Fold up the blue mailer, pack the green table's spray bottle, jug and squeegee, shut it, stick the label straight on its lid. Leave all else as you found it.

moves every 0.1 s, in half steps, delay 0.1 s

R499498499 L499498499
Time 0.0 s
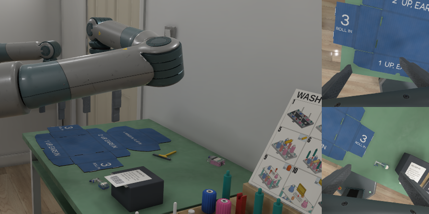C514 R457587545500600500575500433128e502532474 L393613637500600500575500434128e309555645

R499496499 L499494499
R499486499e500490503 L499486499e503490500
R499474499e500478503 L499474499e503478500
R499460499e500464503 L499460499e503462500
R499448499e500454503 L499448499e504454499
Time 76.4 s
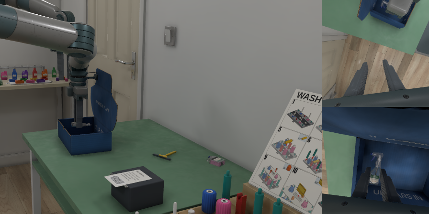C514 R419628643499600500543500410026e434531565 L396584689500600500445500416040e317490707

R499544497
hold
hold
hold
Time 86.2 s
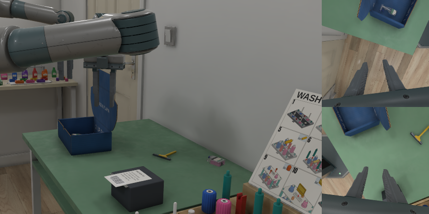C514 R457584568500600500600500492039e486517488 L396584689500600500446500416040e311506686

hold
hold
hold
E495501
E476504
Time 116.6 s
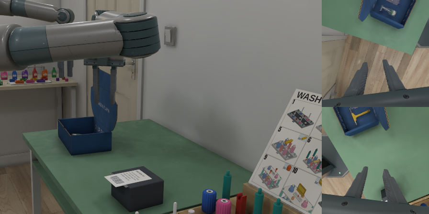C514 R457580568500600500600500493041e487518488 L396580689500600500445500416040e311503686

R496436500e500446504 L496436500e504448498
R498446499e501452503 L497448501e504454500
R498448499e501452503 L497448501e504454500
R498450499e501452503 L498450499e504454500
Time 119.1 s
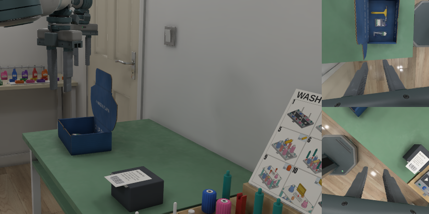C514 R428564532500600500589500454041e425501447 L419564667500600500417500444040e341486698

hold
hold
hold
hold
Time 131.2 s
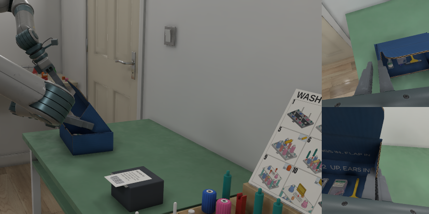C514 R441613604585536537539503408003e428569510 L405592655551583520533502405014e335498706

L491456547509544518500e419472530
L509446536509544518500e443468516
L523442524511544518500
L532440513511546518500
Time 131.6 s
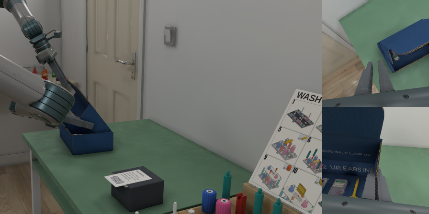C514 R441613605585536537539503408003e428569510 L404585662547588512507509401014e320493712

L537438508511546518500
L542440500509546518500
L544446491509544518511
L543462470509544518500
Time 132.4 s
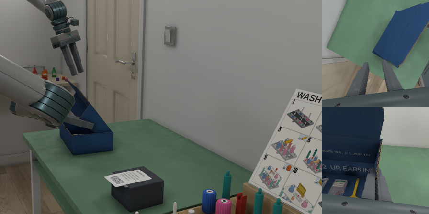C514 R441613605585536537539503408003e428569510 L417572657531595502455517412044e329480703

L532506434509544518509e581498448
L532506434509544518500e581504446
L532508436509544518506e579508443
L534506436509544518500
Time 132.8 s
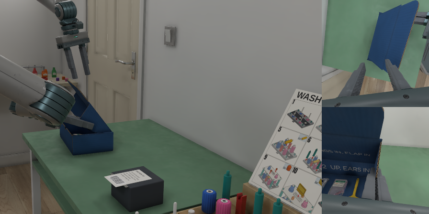C514 R441613604585536537539503408003e428569510 L423573647521598501433515428059e342479695

L534506436510544516500
L532506436510544516500
L530506438510542516500
L521504455506530511500
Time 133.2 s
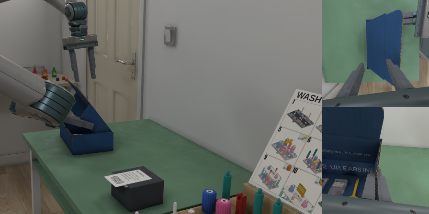C514 R441613604585536537539503408003e428569510 L429575637512599502415511448059e355480685

hold
hold
L498498498500502500500
hold
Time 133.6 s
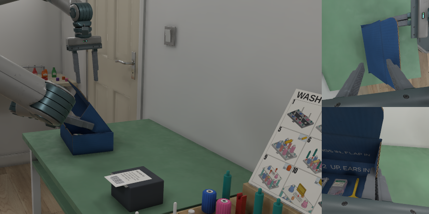C514 R441613604586536537539503408003e428569510 L431575632508600503410508457059e361482679

L498498500
hold
hold
L481508493
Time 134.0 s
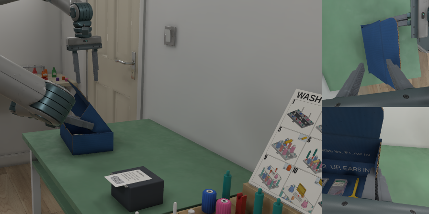C514 R441613604585536537539503408003e428569510 L431575632508600503410508457059e361482679

L466518485e498498502
L459532480
L459540480
L466550483
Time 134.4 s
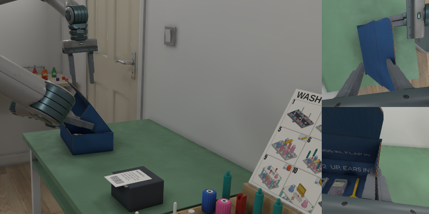C514 R441613604586536537539503408003e428569510 L427579630508600503410509457059e360482680

L474560488500500500497
L487566494
L498570500500500500497
L511566506e521542493
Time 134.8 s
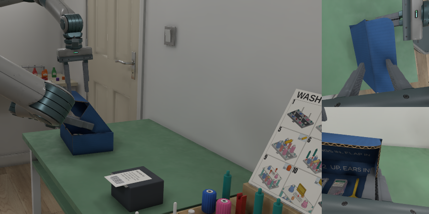C514 R441613604586536537539503408003e428569510 L423588628507600503410508457053e361485680

L519560511500500498497
L521542511
L515524508502500498497
L509510505
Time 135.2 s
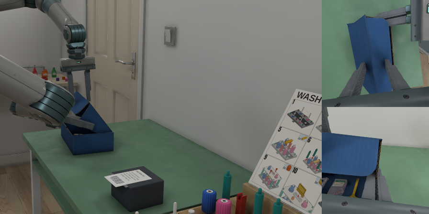C514 R441613604586536537538503408003e428569511 L425596629507600503410508458048e364491680

R494496501502498500510 L508504503502498498497
L506502503500498498500
R492496497 L504502503500498498497
R468488485
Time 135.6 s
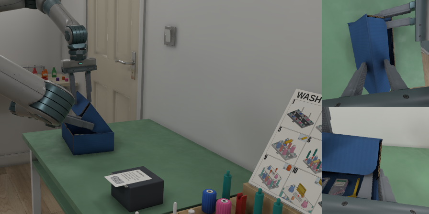C514 R441612604586536537539503408013e428569511 L426597630508600504410508457045e365492679

R440476471e494510501 L502502502500500498497
R426466452e495510495
R433462437e497506481 L500502500500500500497
R462464419e504494450
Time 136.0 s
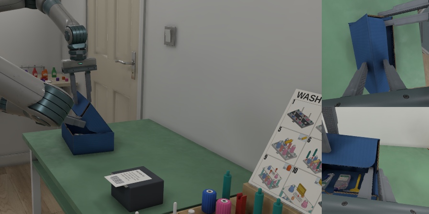C514 R432609599585536538539504408013e427570510 L427597630508600504410509458042e365492679

R492470410e509482427 L498500500500498500497
R507480430
R506490460
L498500500500500500497
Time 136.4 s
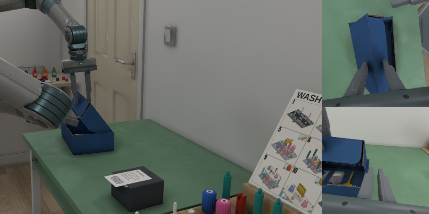C514 R430604586585536538539504408013e428568499 L427597630508600504410509457040e365492679

hold
hold
L498500502500500500497
hold
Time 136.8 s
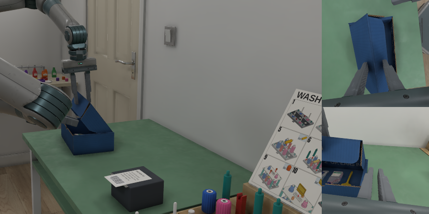C514 R430604586585536538539504408013e428568499 L427597630508600504410509458038e365492679

R501498494498500500500 L496502501500498498497
R510500461494498497500 L490512498506498489500
R522502424489496492500e506468420 L481524493512498477497
R527504403480492487500e502464397 L473536490515500468500
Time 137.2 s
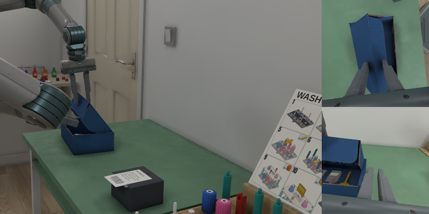C514 R431605583586536537539502408013e428568497 L426597630512599506410513457036e364492679

R529504405472488482500e491472387 L472540488516500464497
R526504411465486476500e477486383 L471542490516500462500
R525504417462484474500e474482389 L473544490516500462500e515548496
R523502416460484474500e479468400 L477546490516500462497e514580504
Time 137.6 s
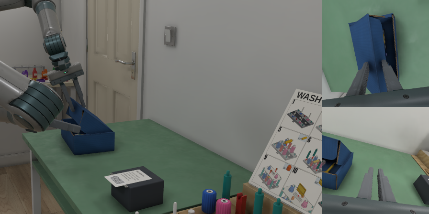C514 R436606567587533538545483412013e427563479 L422603628532593515416536460034e365491678

R525502417460484474503e479462402 L479546491516500462500e518594501
R525502417460484474500 L483546493516500462500e521600493
R525504417460484474500e470458402 L485542494515500466514e517600493
R523502415462484474500 L485526492506502487500
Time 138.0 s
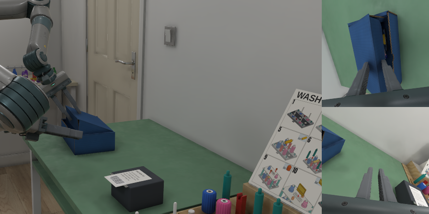C514 R440606553588528539548457424016e424558462 L419611627551582524426557465033e368504678

R523504415462484474503 L485510490494502511523
R521502416462482474500e452456404 L481498489487502530500
R523502417460482474500e442460402 L477500488482502538500
R523502415460484474500 L476514488482500538500
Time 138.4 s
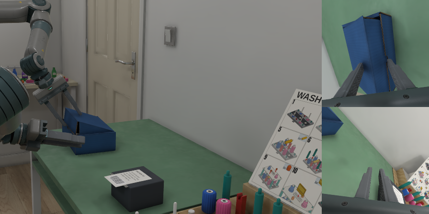C514 R444607539588524542546434441019e417550447 L417614625547586522422552464064e368509678

R523502416460484474503 L477534490482500536500
R523502416462484474500e441456422 L483548493485500532500
R525504417462484474500 L488552496486500526500
R525504417460484474500 L492538497491500517500
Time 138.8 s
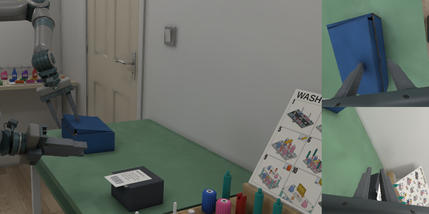C514 R449608525587521545540416462022e408543432 L414619624529595513414532461064e367507680

R523502416460482474504 L496516499
R523502416460482474500 L500476502497500506500
R523502415460484474500 L503440509497500506497
R523506415462484474500 L517420521497500510500e485436508
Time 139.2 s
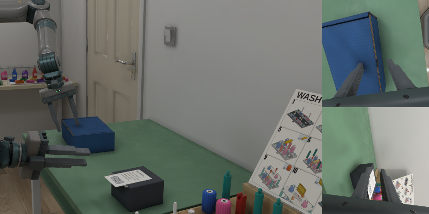C514 R453609511585518549529405486026e398536421 L414620624523597510412525460064e367509680

R525512417463484474504 L527420533494500513497e480436511
R529534419472488482500 L542432545491500517500e482456511
R530552426481494489500 L552446555491500519497
R522546447491498495500 L559456562491500519500
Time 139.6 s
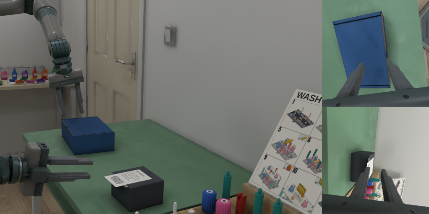C514 R458612497583517552516402506030e392530416 L419608629515599507410517459055e364499682

L561462564491500519497
L559464564491500519500
L555464561491500517497
L538474544494500511500
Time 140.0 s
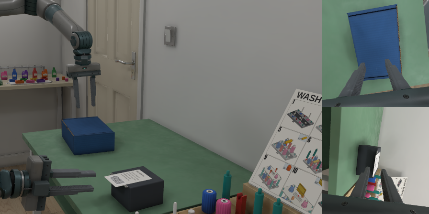C514 R460617492583517552514401509030e393532416 L429602639504600502409504458049e363499683

L519486523497500506497
R498500502
L500496502500500500497
L498498502
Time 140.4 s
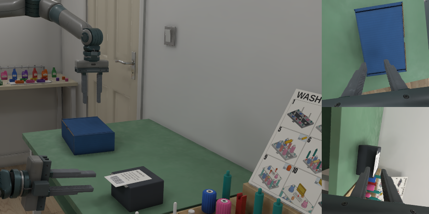C514 R460617492584517552514401509030e393532417 L433599643500600500409500458043e364501683

L498498502500500500497
hold
R498496500 L498498502500500500497
hold
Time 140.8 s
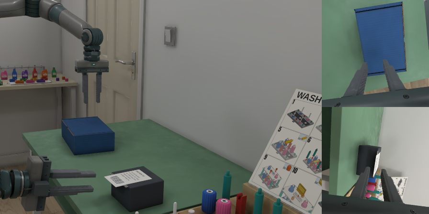C514 R460618492584517552515401509030e393532417 L433599643500600500409500458037e364501683

L496498501500500498497
hold
L496498501500500500497
L498498502500500500500
